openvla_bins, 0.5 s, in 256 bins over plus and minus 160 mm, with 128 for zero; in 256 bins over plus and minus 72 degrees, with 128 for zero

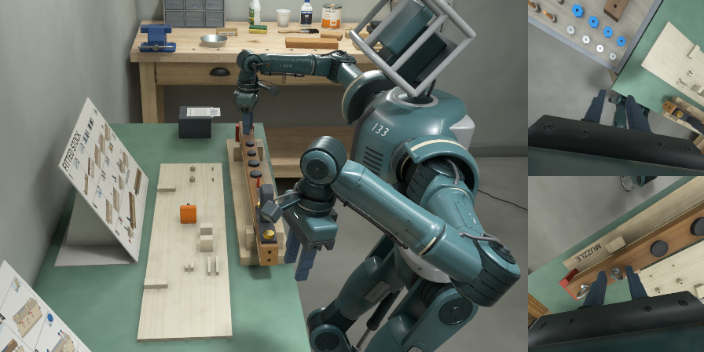R -50 -149 1889, -3 89 46, -20 44 -87, 34. L 55 152 1046, -18 85 50, -37 -53 76, 36. Base. Camera 1733, 3 -88 -47

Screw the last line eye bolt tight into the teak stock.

128 128 128 130 85 106 64 128 128 128 128 128 128 83 128 128 128
